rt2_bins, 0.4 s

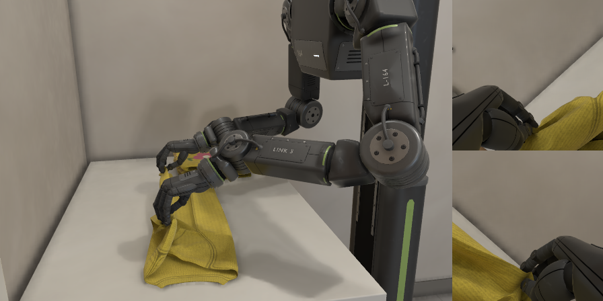R 483 -154 83, 53 0 -85, 85 0 53, 0, tips 11 42 100, 21 48 105, 3 51 105, -10 44 102, -23 46 92. L 484 188 96, 34 1 -94, -94 -1 -34, 0, tips 12 -49 99, 18 -49 106, 2 -46 104, -11 -41 102, -24 -43 92. Base. Camera 482 984 464, -15 -95 -28, -99 16 -2

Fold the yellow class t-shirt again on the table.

0 124 128 129 127 120 128 255 128 128 128 128 128 128 128 128 128 128 128 128 128 128 128 123 128 126 128 124 128 255 128 128 128 128 128 128 128 128 128 128 128 128 128 128 128 128 128 128
